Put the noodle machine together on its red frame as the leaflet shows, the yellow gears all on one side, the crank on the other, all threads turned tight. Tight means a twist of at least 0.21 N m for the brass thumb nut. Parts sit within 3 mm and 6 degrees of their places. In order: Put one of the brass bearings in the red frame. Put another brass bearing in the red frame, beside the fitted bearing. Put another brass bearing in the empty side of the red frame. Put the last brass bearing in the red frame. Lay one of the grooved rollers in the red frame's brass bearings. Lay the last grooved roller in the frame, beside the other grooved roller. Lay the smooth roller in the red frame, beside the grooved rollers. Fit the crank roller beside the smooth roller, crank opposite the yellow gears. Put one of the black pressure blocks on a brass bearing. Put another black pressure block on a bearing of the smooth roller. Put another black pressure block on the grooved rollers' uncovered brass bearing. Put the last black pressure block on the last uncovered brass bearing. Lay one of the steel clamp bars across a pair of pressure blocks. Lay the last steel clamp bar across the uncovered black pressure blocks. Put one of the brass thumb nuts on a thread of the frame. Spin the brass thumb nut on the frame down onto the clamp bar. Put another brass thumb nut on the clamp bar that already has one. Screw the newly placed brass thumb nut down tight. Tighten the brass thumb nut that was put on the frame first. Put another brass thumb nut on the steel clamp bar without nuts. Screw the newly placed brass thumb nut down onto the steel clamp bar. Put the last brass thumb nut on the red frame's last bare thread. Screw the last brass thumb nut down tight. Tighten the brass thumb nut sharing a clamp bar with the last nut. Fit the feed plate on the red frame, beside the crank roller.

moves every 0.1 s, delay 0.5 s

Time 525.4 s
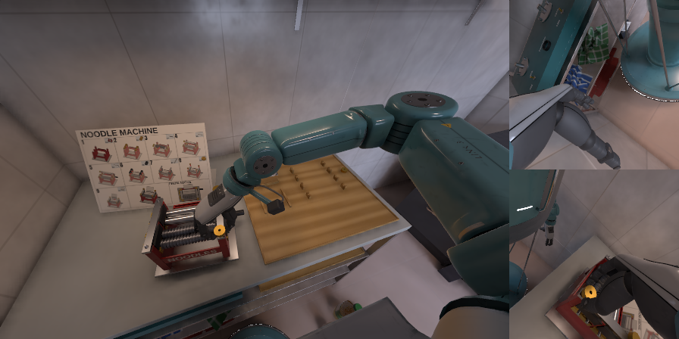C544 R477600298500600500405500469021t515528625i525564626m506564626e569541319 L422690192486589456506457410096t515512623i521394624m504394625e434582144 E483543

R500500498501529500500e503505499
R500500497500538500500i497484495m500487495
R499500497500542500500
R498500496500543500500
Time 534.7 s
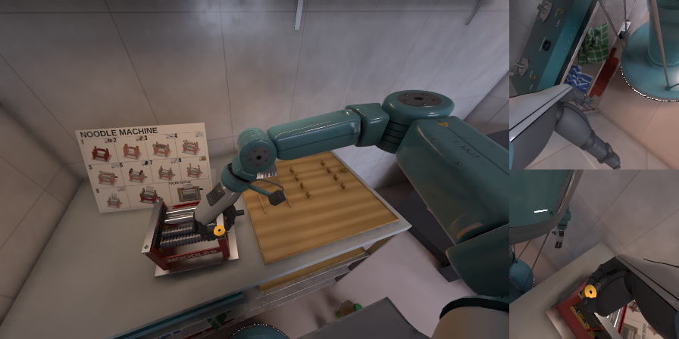C544 R477600298500600500410500455021t515529624i524564625m506565625e568541320 L422690192486589456506457410096t515512623i521394624m504394625e434582144 E483543

R500500500500544500500
R499500500500547501500
R499499500500548501500
R500499500500547500500e455506501
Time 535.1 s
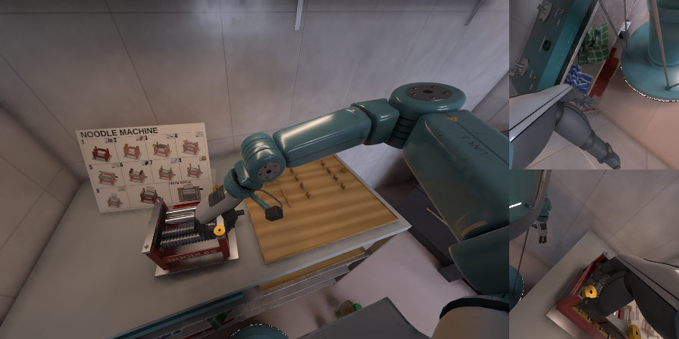C544 R477600298501600501402501478020t514529624i524563625m507565625e569538319 L422690192486589456506457410096t515512623i521394624m504394625e434582144 E483544

R500500500500547500500t505513497m499493498
R500500499500546499500e450502495
R500499499501530499500
R500499500501512499500
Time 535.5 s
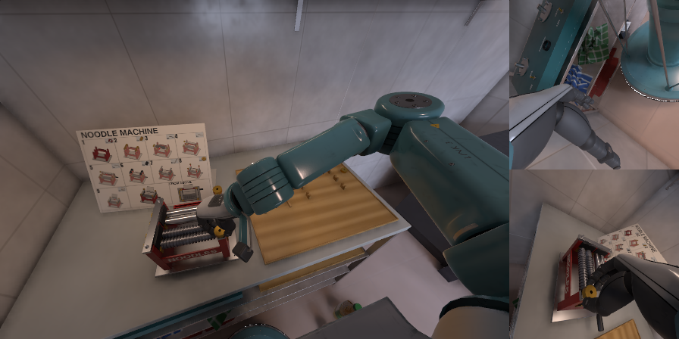C544 R477600298501600500412501547020t513529624i524563625m507565625e563543320 L422691192486589456506457410096t515512623i521394624m504394625e434583145 E483543

hold
hold
Rt505509498i499495499m500494498
Rt502504499i499498499m500498499
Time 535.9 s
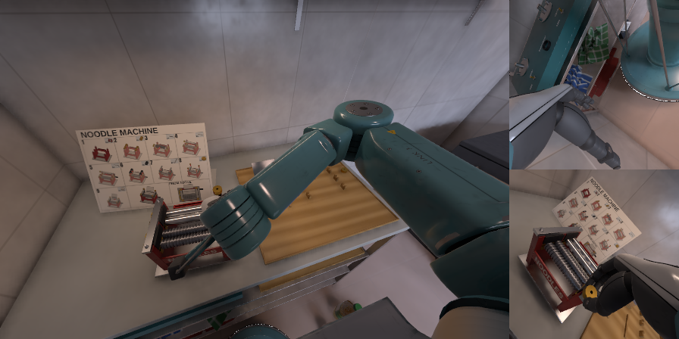C544 R477600297500600499462501592019t512530624i524563625m506565625e544545320 L422690192486589456506457410096t515512623i521394624m504394625e434582144 E483543

Rt500499500i500501500m500501500
Rt500499500m500501500
Rt500498500i500502500m500502500
Rt500498500i500502500m500502500
Rt501495500i500505500m500505500
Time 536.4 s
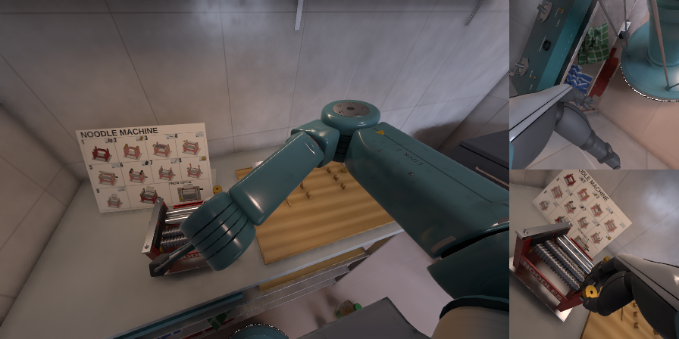C544 R477600297500600500471500596020t512529624i525563625m506566625e541545319 L422690192486589456506457410096t515512623i521394624m504394625e434582144 E483543

Rt502495500i499506500
Ri499504500
Rt502498500
R500500500500498500500
R500501500500480500500e519493503
R500501500500459500500
